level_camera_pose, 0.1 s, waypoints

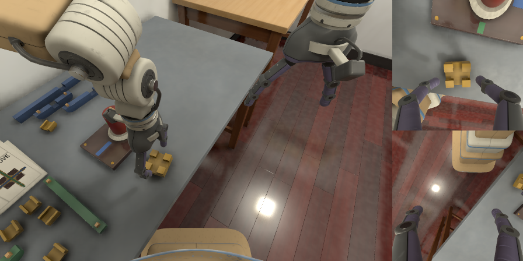R 178 265 260, 0 100 0, -100 0 0, 126, tips 0 -74 146, 0 74 147. L -97 410 212, 0 100 0, 31 0 95, 68, tips 0 42 146, 0 -42 147. Base. Head 0 54. Camera 467, 0 82 58, 100 0 0
R544566315500600500400500500126t500500500i500500500 L476602303500600500531500595068t500500500i500500500 B500500500 E500500

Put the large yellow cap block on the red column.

L476609303500600500530500595067t500501500 B500500499 E500499
